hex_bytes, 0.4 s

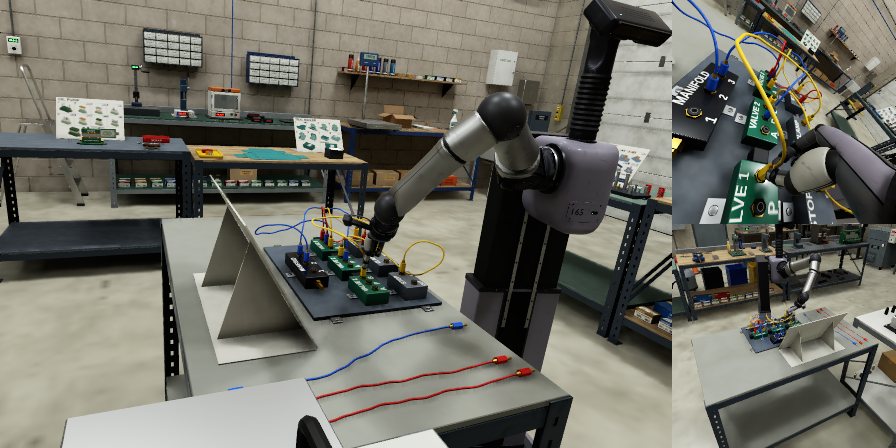R 110 420 1085, -18 98 3, 13 0 99, 0, tips 13 29 105, 15 44 104, 5 36 61, -9 34 53. Base. Camera 503, 2 29 96, 100 -8 0

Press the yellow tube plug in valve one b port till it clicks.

81E8027547F37F1800FFF80682E7ED8037C77DF7FE8027D07FC8037ED800800800
